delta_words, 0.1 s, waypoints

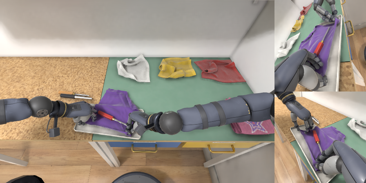R -36 558 221, -40 88 -23, -49 0 87, 0, tips 14 40 125, 21 50 125, 4 48 126, -13 47 122, -28 49 109. L -232 581 277, -1 100 2, -88 0 -48, 33, tips 15 -23 124, 21 -71 125, 4 -70 125, -13 -71 122, -27 -75 110. Base. Head 5 52. Camera 1400, 0 79 62, 100 0 0

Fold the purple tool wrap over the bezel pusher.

R left 1 away 1 cw 1 open 1t504523491i499489495m501493497r500501500l500501500 L right 0 tipright 1 close 8t500496500i500505500m500505500r500505500l500503500 B500500500 E497498
